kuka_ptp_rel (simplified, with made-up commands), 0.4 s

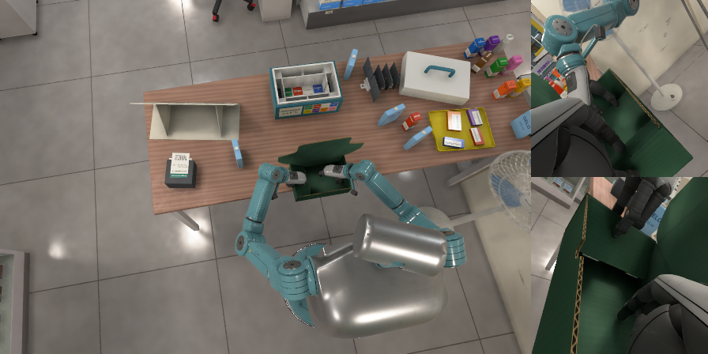R joints 28 14 -35 99 35 -71 -18, 461 -39 796, 1 1 -100, 56 83 2, 49, tips 15 1 124, 15 86 125, 6 44 72. L joints 36 25 -28 96 71 -87 -56, 444 118 850, 0 -7 -100, 2 100 -7, 13, tips 16 -29 124, 15 -70 125, 6 -44 73. Torso joints 302. Base. Camera 71 331 2278, 29 -6 -96, -19 -98 0

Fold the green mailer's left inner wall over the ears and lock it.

R: GRIP(45.4)
L: PTP_REL {A1 2.67, A2 -0.26, A3 -4.02, A4 1.26, A5 -5.43, A6 -2.97, A7 4.47}
L: GRIP(7.3)
L: SET_thumb({thumb_x -1.0, thumb_y -0.2, thumb_z 0.0})
L: SET_middle({middle_x 0.0, middle_y 0.0, middle_z -1.4})
